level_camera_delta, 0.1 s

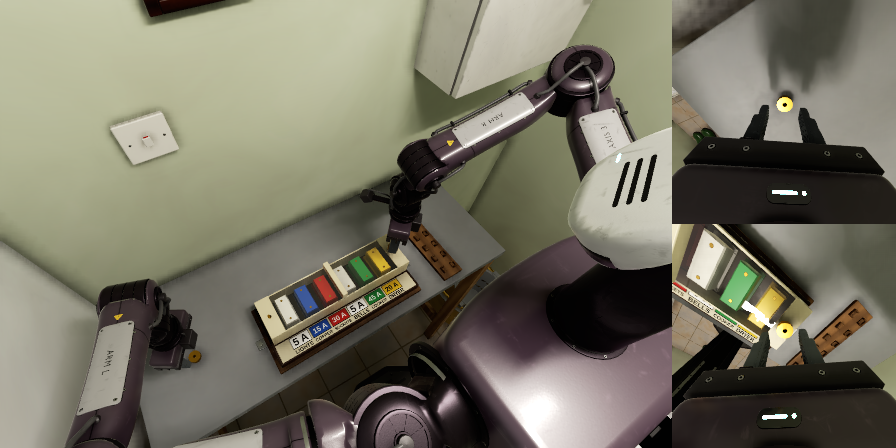R 161 750 470, 0 100 1, 25 0 97, 42. L -323 826 214, 0 100 0, -2 0 100, 43. Base. Camera 1734, 1 82 57, 100 -2 0

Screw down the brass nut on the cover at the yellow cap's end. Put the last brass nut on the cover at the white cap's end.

R500500499 L500505501500500500500 B500500500
